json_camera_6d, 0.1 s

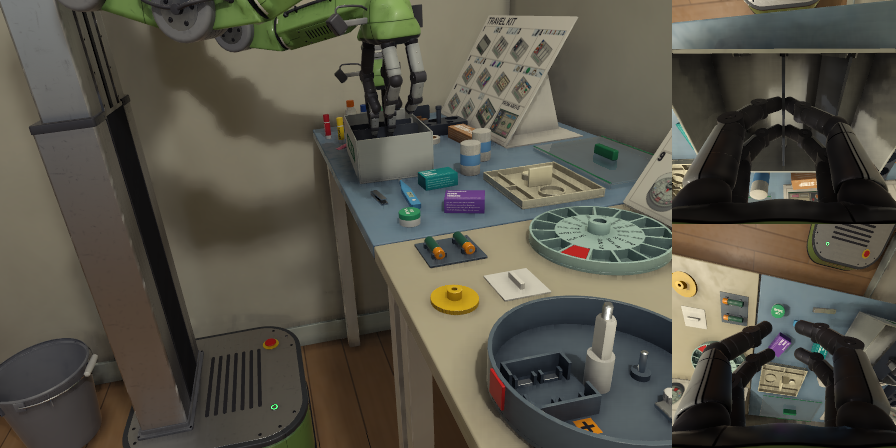R 86 -182 741, 11 90 42, -37 -35 86, 24, tips 18 -20 147, 18 20 147, -18 20 147, -18 -19 146. L 102 -213 1078, 12 90 41, -6 -41 91, 0, tips 18 6 146, 18 -8 146, -18 -7 146, -18 7 145. Base. Camera 1147, -11 -90 -41
{"right": {"position": [0.086, -0.182, 0.741], "rotation": [-0.922, 0.248, -0.298, -0.372, -0.353, 0.859], "gripper": 0.024, "thumb": [0.018, -0.020, 0.147], "index": [0.018, 0.020, 0.147], "middle": [-0.018, 0.020, 0.147], "ring": [-0.018, -0.019, 0.146]}, "left": {"position": [0.102, -0.213, 1.078], "rotation": [-0.991, 0.132, -0.003, -0.057, -0.408, 0.911], "gripper": 0.000, "thumb": [0.018, 0.006, 0.146], "index": [0.018, -0.008, 0.146], "middle": [-0.018, -0.007, 0.146], "ring": [-0.018, 0.007, 0.145]}, "base": [0.000, 0.000, 0.000]}

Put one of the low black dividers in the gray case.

{"right": {"position": [0.086, -0.182, 0.740], "rotation": [-0.922, 0.248, -0.297, -0.372, -0.353, 0.859], "gripper": 0.025, "thumb": [0.018, -0.021, 0.146], "index": [0.018, 0.020, 0.147], "middle": [-0.018, 0.020, 0.147], "ring": [-0.018, -0.020, 0.146]}, "left": {"position": [0.103, -0.193, 1.088], "rotation": [-0.991, 0.132, -0.002, -0.056, -0.409, 0.911], "gripper": 0.000, "thumb": [0.018, -0.008, 0.139], "index": [0.018, 0.012, 0.136], "middle": [-0.018, 0.011, 0.136], "ring": [-0.018, -0.009, 0.137]}, "base": [0.000, 0.000, 0.000]}
